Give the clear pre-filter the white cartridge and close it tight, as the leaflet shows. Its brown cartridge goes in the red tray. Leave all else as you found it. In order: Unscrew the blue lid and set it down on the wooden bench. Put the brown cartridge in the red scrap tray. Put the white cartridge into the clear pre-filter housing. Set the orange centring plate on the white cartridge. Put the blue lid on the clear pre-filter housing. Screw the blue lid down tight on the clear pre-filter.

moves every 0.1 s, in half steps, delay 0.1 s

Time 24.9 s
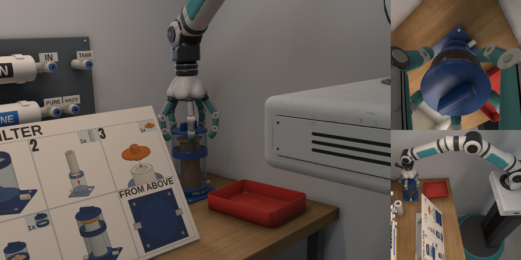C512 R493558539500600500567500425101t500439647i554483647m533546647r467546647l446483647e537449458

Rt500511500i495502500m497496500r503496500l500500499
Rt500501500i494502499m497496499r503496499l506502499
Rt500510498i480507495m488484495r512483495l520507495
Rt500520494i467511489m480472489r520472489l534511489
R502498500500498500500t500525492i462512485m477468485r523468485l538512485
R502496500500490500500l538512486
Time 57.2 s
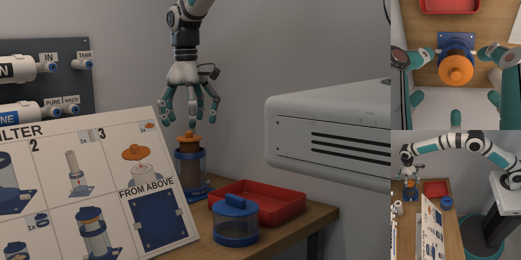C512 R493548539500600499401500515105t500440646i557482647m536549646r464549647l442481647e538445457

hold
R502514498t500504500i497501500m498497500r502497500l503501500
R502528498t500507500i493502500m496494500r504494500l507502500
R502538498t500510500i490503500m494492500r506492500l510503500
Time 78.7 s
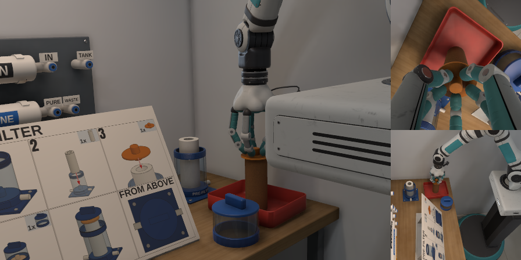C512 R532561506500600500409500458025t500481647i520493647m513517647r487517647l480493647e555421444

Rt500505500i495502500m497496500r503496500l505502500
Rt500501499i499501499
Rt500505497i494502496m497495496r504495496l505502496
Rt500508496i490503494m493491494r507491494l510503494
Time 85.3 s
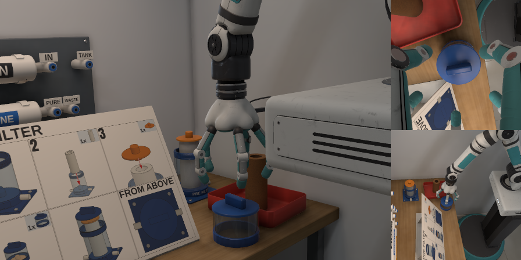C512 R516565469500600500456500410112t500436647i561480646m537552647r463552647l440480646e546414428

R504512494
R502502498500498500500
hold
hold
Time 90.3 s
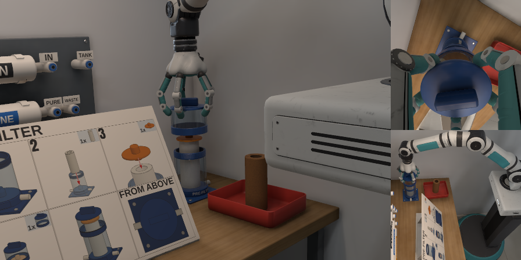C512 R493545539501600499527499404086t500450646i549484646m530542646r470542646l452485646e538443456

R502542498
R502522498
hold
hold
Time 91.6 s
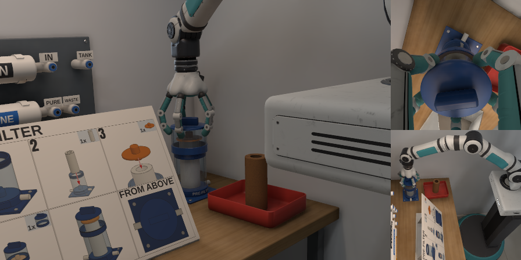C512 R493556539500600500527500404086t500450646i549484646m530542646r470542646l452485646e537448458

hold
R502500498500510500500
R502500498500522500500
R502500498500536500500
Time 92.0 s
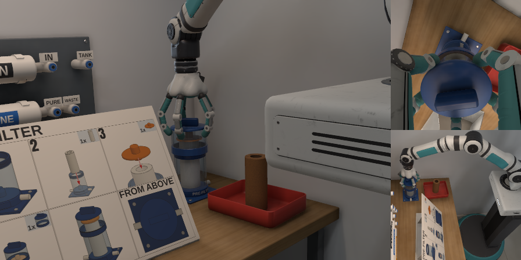C512 R493556539500600500524500403086t500450646i549484646m530542646r470542646l452485646e537448458

R502500498500550500500
R502498498500574500500t500524493i465514487m479468487r523470487
R502498498500594500500
R502498498500600500500
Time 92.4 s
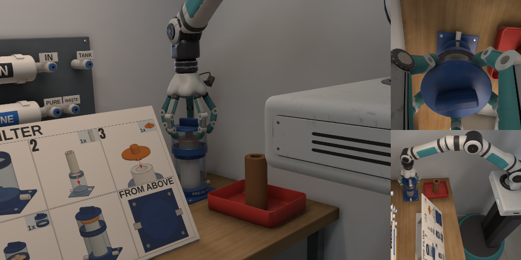C512 R493556539500600500485500401086t500450646i549484646m530542646r470542646l452485646e537448458

R502498498500602500500
R500498500500602500500
R500498500500602500500
R500498500500602500500
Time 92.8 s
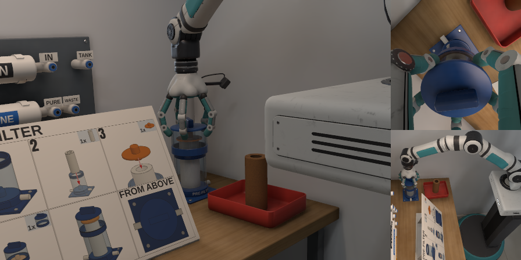C512 R493556539500600500420500440086t500450646i549484646m531542646r471542646l452485646e537449458

R500498500500602500500
R500498500502604500500
R500498500502604500500
R500498500500602502500
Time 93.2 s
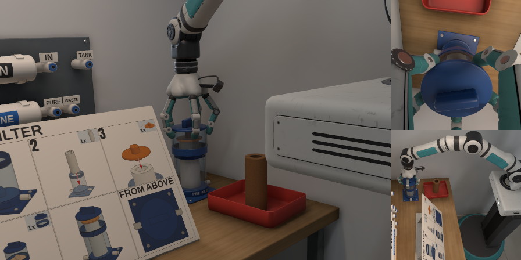C512 R493556539500600500401500514086t500450646i549484646m531542646r471542646l452485646e537449458

R500498500500602502500
R500498500502602500500
R500498502502602500500
R500498502500602500500
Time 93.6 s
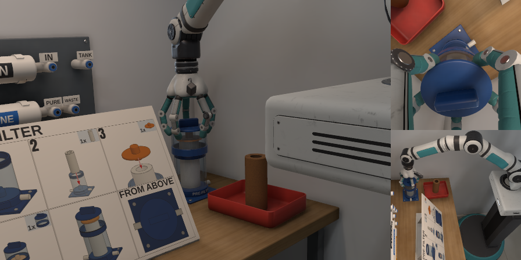C512 R493556539500600500439500580086t500450646i549484646m531542646r471542646l452485646e537448458

R500498502500602500500
R500498502502602500500i465515486m478469487r521470487l535510487
R502498502502602500500
R502498502500602500500
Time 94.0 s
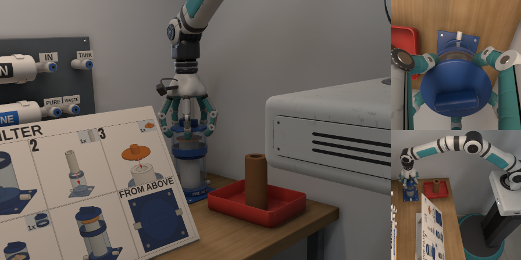C512 R493556538500600500513500599086t500450646i549484646m530542646r470542646l452485646e537449458

R502498502500602500500
R502498502502604500500
R502498502502604500500
R502498502500602500500
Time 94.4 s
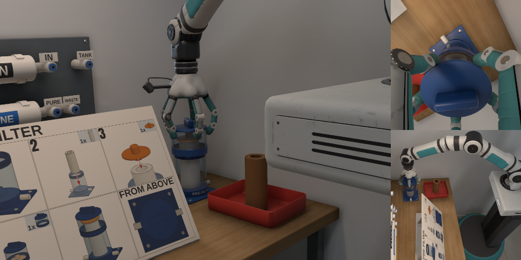C512 R493556539500600500579500561086t500450646i549485646m530542646r470541646l452484646e537449458

R502498500500602500500
R502498500500602500500
R504498500500602500500
R504498500500602500500
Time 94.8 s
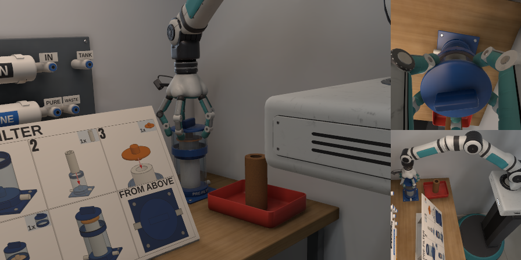C512 R493557539500600500599500488086t500450646i549485646m530542646r470542646l452484646e537449458

R502498500500588500500i465514487m480468487r523471487l535511487
R502498500500568500500
R502498500500540500500
hold
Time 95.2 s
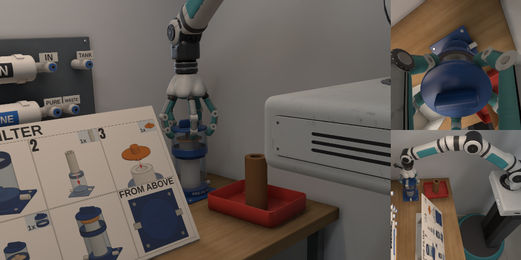C512 R493557539500600500571500430086t500450646i549485646m530542646r470542646l452485646e537449458

R502498500500502500500
hold
Rt500522494i468513489m481471489r521473489l532510489
R502498500500500500500t500510498i485506497m491486497r510487497l515505497
R502498500500502500500t500499500i500500501m500500501r500500501l500500501
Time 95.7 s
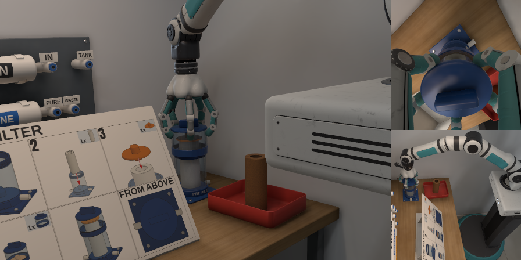C512 R493557539500600500566500425086t500450646i549485646m530542646r470542646l452485646e537449458

Ri501500500m501500500r499500500l500499500
R504498498500502500500t500499500l500499500
Rm500500499r500500499l500500499
R502498498500498500500t500499500i501500500m500501500r500501500l499499500
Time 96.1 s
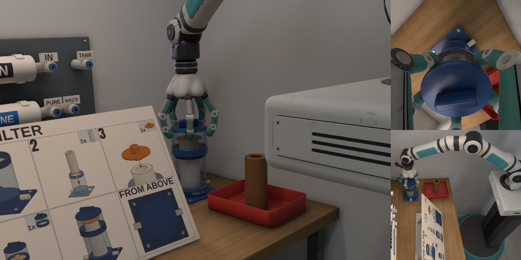C512 R493557539500600500565500424091t500448646i551484646m532544647r469544647l449484647e537449458

R502498498500488500500t500494500i505498500m503504500r497504500l495498500
R502498498500474500500t500492500i507497500m504505500r496505500l494497500
R502498498500448500500t500495500i504498500m503503500r497503500
R502498498500418500500m501501500r499501500l498499500
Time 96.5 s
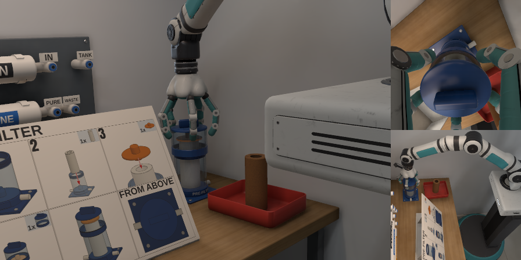C512 R493557539500600500576500435102t500441646i556482646m534548646r466548647l445482646e537449458

R502498498500402500500
R502498498500400500500
R502498498500400500500
R502498498500398500500
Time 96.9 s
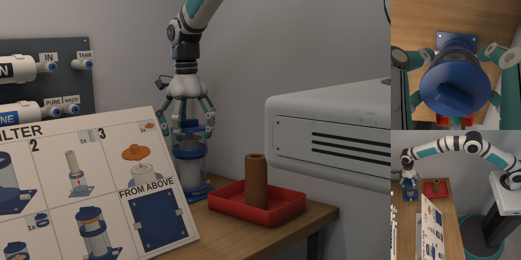C512 R493557539500600500600500502103t500441646i556482646m535548646r465548647l444482646e537449458

R502498500500398500500
R502498500500398500500
R502498498500398500500
R502498498498400500500
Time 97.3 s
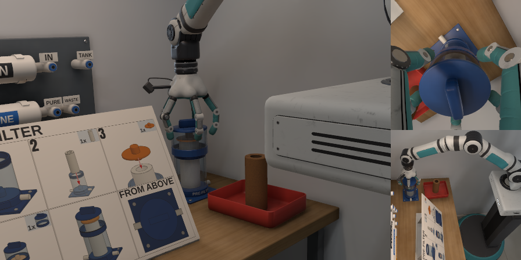C512 R493557539500600500570500572103t500441646i556482646m535548646r465548647l444482646e537449458

R502498498498400500500
R502498498500398500500
R502498498500398500500
R502498498500398500500
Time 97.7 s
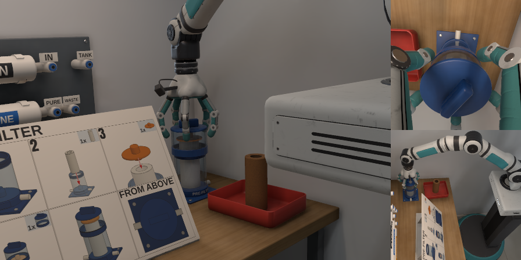C512 R493557539500600500499500600103t500441646i556482646m535548646r465548647l444482646e537449458

R502498498500400500500
R502498498500400500500
R500498498500398500500
R502498498500398500500
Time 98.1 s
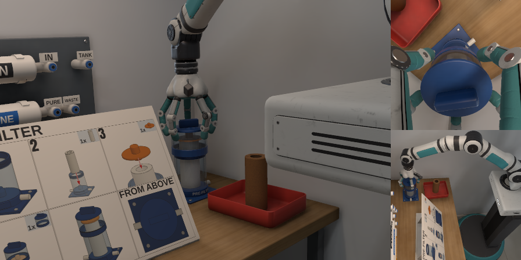C512 R493557539500600500430500571103t500441646i556482646m535548646r465548647l444482646e537448458

R502498498500398500500
R502498498500400500500
R502498498500400500500
R502498498500400500500
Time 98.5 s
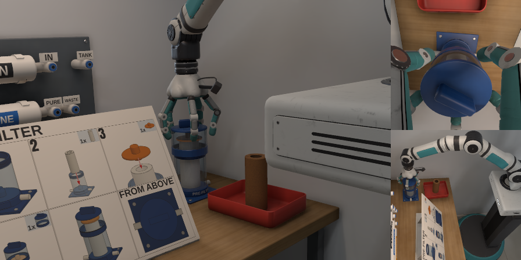C512 R493557539500600500400500502103t500441646i556482646m535548646r465548647l444482646e537448458

R502496498500414500500
R502498498500434500500
R502498498500462500500
R502498498500486500500
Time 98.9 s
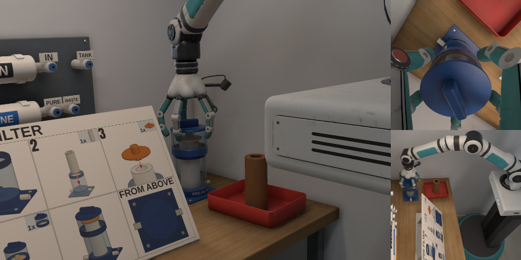C512 R493557539500600500416500446103t500441646i556482646m535548646r465548647l444482646e537448458

hold
hold
R500498500500502500500t500503500i498501500m499498500r501498500l503501500
R500498500500504500500t500506500i494502500m496495500r503495500l506502500
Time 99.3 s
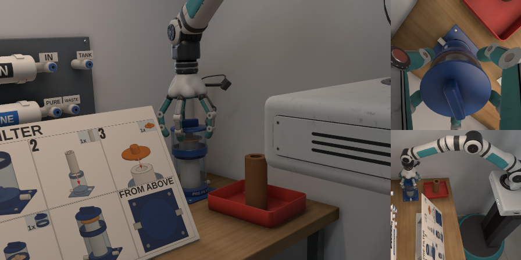C512 R493557539500600500417500444102t500441646i556482646m535548646r465548647l444482646e537448458

R502498498500504500500i491503500m495493500r505492500l509503500
R502498498500508500500t500505500i495502500m497496500r503496500l505502500
R502498498500528500500t500505500i495502500m497496500r503496500l501500500
R502498498500550500500t500500501i499500500m499500500r500499500
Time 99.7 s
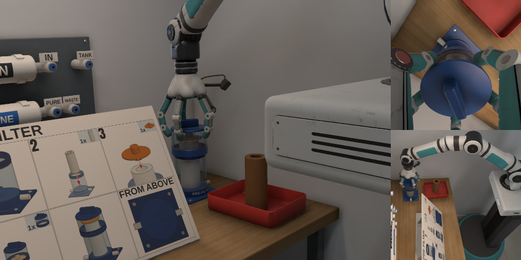C512 R493557539500600500414500449090t500447646i550484647m531543647r469543647l449484646e537449458

R502498498500574500500t500509498i486505497m491488497r509487497l515504497
R502498498500592500500t500520495i472509492m482476492r517475492l529509492
R502498498500600500500t500528492i463513486m477468486r523467486l539512486
R502498498500604500500t500526492i465512487m478470487r522469487l537511487
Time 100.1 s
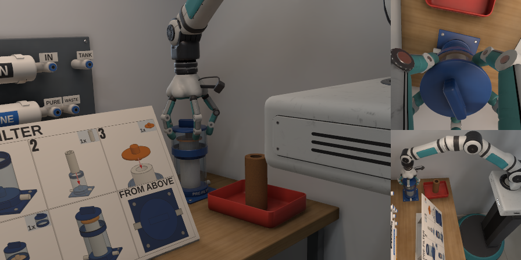C512 R493557539500600500400500507086t500449646i548484646m530541646r470542646l450484646e537449458

R502498498502604500500t500524494i467512489m479472489r520471489l534511489
R502498498502604500500t500522494i470511490m481475490r518473490l532510490
R502498498500602500500t500521495i471510491m481475491r518474491l531509491
R502498498500602500500t500520495m482476491r517474491l530509491
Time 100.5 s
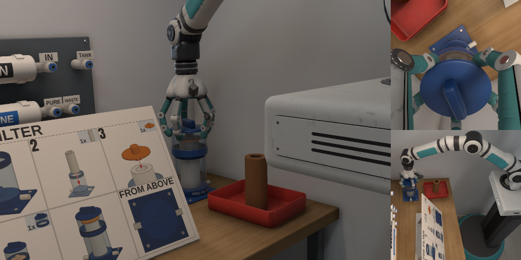C512 R493557539500600500435500576086t500449646i548484646m530541646r470542646l451485646e537448458

R502498498500604500500i472510491
R502498498500604500500m482477492r516475491l529509492
R504498498500602500500i473510492
R502498498500602500500
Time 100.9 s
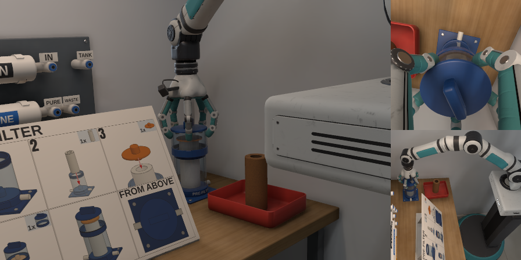C512 R493557539500600500507501600086t500449646i548484646m530541646r470542646l450485646e537449458

R502498498500604500500
R502498498500604500500
R502498498500602500500
R502498498500602500500
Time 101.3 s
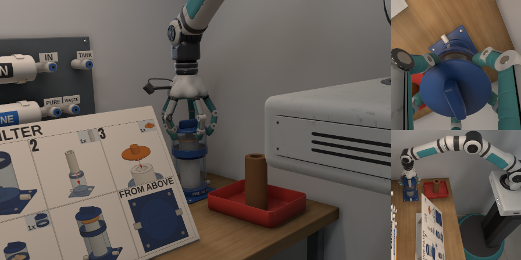C512 R493557539500600500576501565086t500449646i548484646m530541646r470542646l450484646e537449458

R502498498500604500500
R502498498500604500500
R502498498500604500500
R502498498500602500500
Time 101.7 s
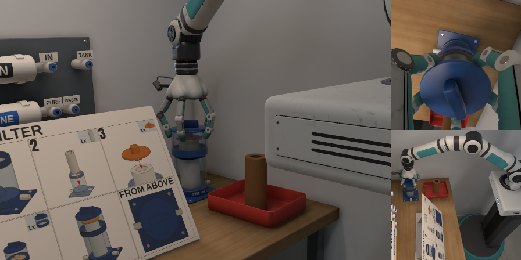C512 R493557539500600500600500492086t500449646i548484646m530541646r470542646l450484646e537449458

R502498498500598500500
R502498498500582500500
R502498498500562500500
R502498498500534500500
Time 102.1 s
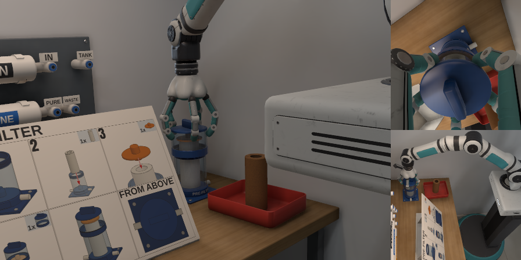C512 R493557539500600500573500432086t500449646i548484646m530541646r470542646l450484646e537449458

hold
hold
R502498498500500500500t500515497i479508495m486483495r512480495l523506495
R502498498500502500500t500505499i493503499m495494499r504493499l508502499
R502498498500504500500t500499500i500500501m501500500r500501500l500501500
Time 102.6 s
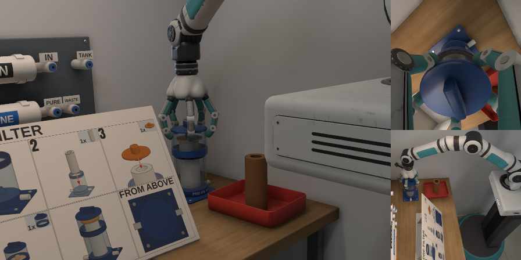C512 R493557539500600500566500425086t500449646i548484646m530541646r470542646l450484646e537449458

Ri501500500l499500500
R502498498m500501500r500501500
R502498498500496500500t500499500i500500499m500501500
R502498498500484500500t500498500i502499500m501502500r498502500l498499500
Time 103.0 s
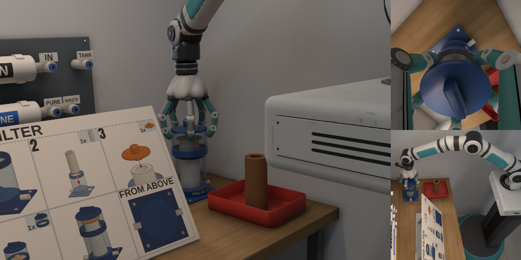C512 R493557539500600500565500424091t500447646i550483647m531543646r469544647l448484646e537449458

R502498498500468500500t500494500i506498500m504506500r496505500l494498500
R502498498500438500500t500494500i506498500m503505500r496504500
R502498498500412500500t500497500i504499500m502503500r498502500l497499500
R502498498500402500500
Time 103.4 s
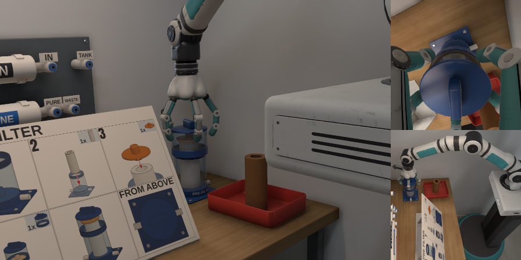C512 R493557539500600500588500452101t500441646i555482646m534547646r466547647l443482646e537449458

R502498500500398500500
R502498500500398500500
R502498498500398500500
R502498498500398500500
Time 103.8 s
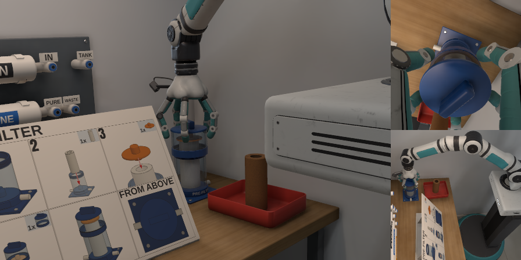C512 R493557539500600500596500527102t500441646i556482646m534547646r466547647l443482646e537449458

R500496498500400500500
R502498498500400500500
R502498498498398500500
R502498498498398500500
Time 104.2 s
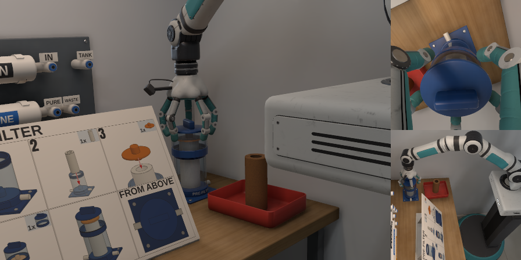C512 R493557539500600500550500587102t500441646i556482646m534547646r466547647l443482646e537448458

R502498500500400500500
R502498500500400500500
R502498498500398500500
R502498498500398500500
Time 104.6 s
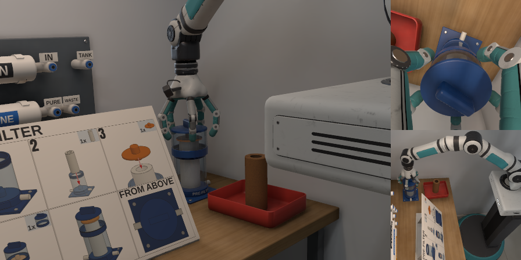C512 R493557539500600500475500597102t500441646i556482646m534547646r466547647l443482646e537449458

R502498498500398500500
R502498498500398500500
R502498498500400500500
R500498498500400500500
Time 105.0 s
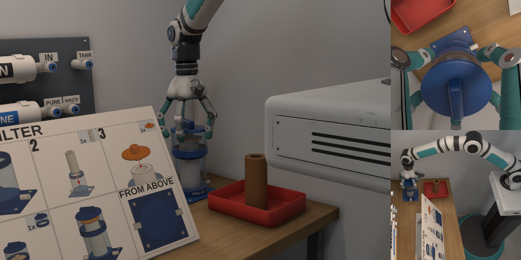C512 R493557539500600500414500551102t500441646i556482646m534547646r466547647l443482646e537449458

R500498498500398500500
R502498498500398500500
R502498500500402500500
R502498500500420500500
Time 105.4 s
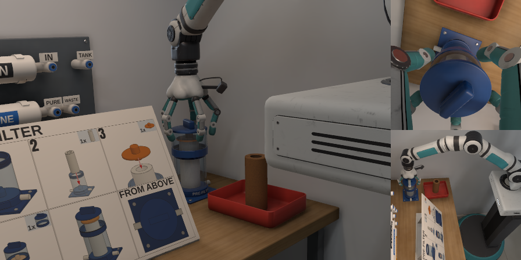C512 R493557539500600500403500476102t500441646i556482646m534547646r466547647l443482646e537449458

R502498498500444500500
R502498498500470500500
hold
R502498498
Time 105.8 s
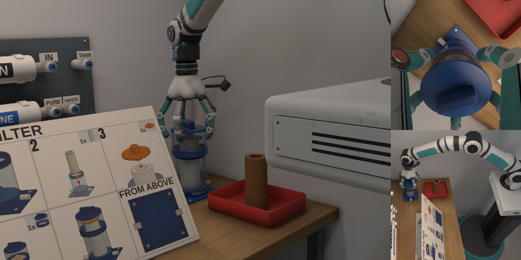C512 R493557539500600500418500443102t500441646i556482646m534547646r466547647l443482646e537449458

hold
Rt500502500i498501500m499498500r501499500l502500500
Rt500506500i495502500m497496500r503496500l505501500
R502498498500502500500t500509500i492503500m497496500r505493500l508502500
R502498498500506500500t500505500i495502500m497496500r503496500l505502500
R502498498500510500500t500505500i495501500m497496500r503496500l505502500
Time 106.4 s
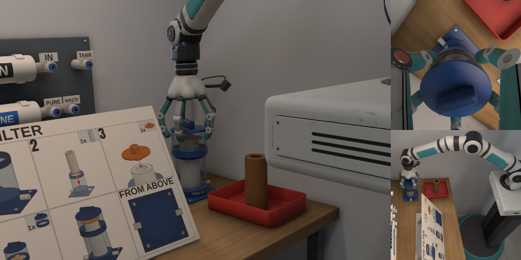C512 R493557539500600500417500444093t500446646i552483646m532545646r468544647l448483646e537449458

R502498498500526500500t500501500i499500500m500499500r500499500l501500500
R502498498500548500500t500510499i486505498m492488498r509487498l514504498
R502498498500574500500t500521495i472510492m483477492r517475492l528509492
R502498498500594500500t500528491i463513486m476469486r523467486l537512486
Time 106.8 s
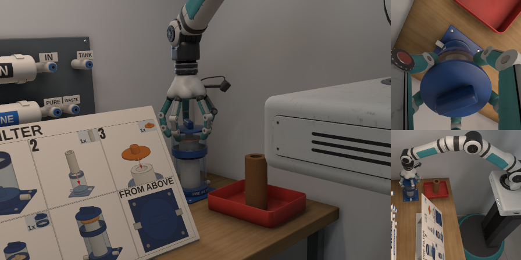C512 R493557539500600500407500463089t500448647i549484647m531543646r469543647l450484647e537449458

R502498498500602500500t500525492i466512487m478472488r521470487l534511488
R502498498500602500500t500521494i471510490m481475491r519474490l530509491
R502496500502602500500t500519495i473509492m482477492r517476492l527508492
R502496500502604500500t500518496i475508493m484479493r516477493l525507493
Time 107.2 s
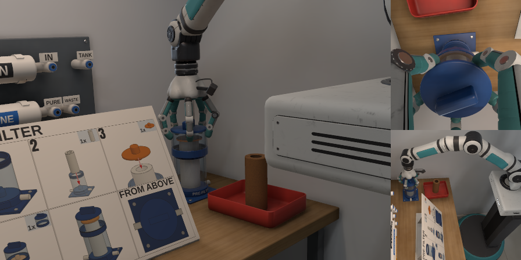C512 R493557538500600499406500535086t500450646i548484646m531542646r469542646l451484646e537449458

R502496500500604500500r516478493
R502498500500604500500t500517496i476508493m484480494l524507494
R502498500502602500500
R502498498502602500500i476509493
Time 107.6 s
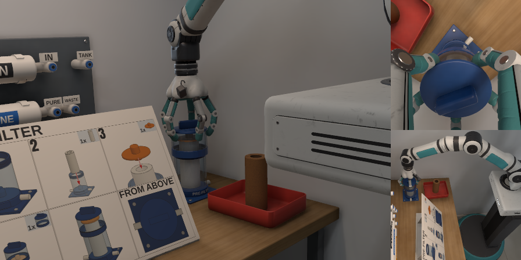C512 R493558539500600499459501591087t500450646i548484646m531541646r470542647l451484646e537449458

R502498498500604500500
R504498498500604500500
R504498498500602500500
R504498498500602500500
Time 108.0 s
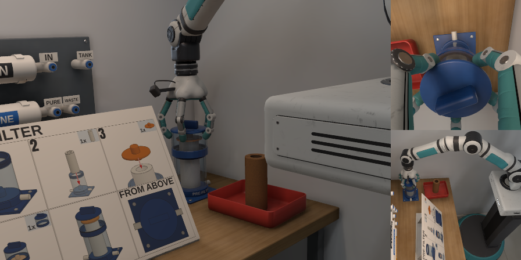C512 R493558539500600500536500593087t500450646i548484646m531542646r470542647l451484646e537449458

R504498498500604500500
R504498498500604498500
R504498498500602498500
R504498498500602500500
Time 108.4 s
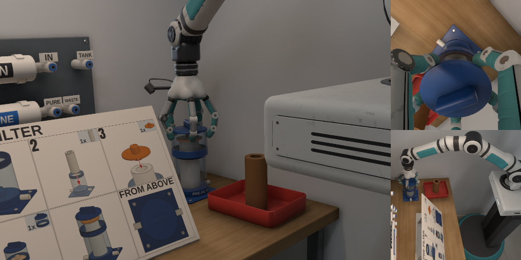C512 R493558539500600500592500540087t500449646i548484646m531542646r470542647l451484646e537449458

R504498498500604500500
R502498498500604500500
R502498498500600500500m483481494l525508493
R502498498500582500500
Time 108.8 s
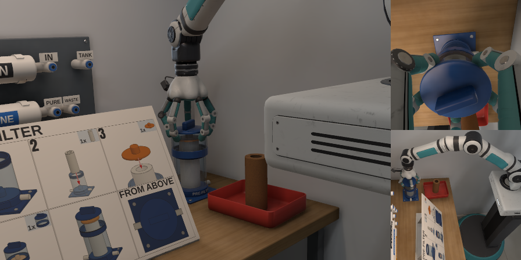C512 R493558539500600500593500464087t500450646i548484646m531542646r469542647l451484646e537449458

R502496498500560500500
R502496498500532500500
R502496498500510500500
hold
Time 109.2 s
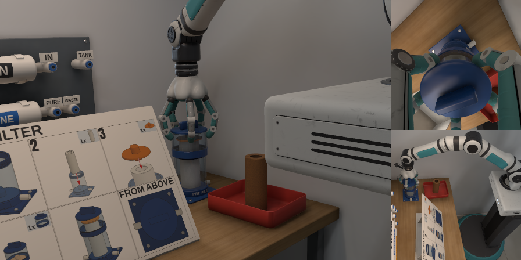C512 R493558539500600500567500426087t500450646i548484646m530542646r469542647l451484646e537449458

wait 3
R502496496
hold
hold
R502494496500502500500t500509498i487504498m491490498r509489498l513504498
Rt500499500i499500500m500499500r500500501l501500500
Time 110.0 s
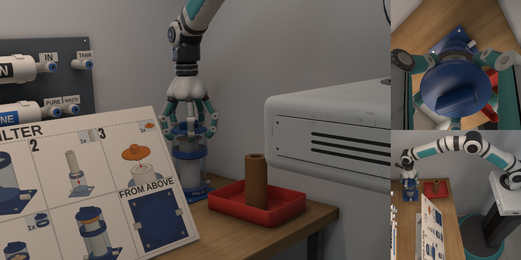C512 R493558539500600500567500425087t500449646i548484646m530542646r469542647l451484646e537449458

R502496496500502500500i501500500m500501500r500501500l499500500
R502496498500504500500m500501500
R502496498500502500500t500501500i500501500r500500499
R502496498500496500500t500499500i500501500m500501500r499501500l499500500
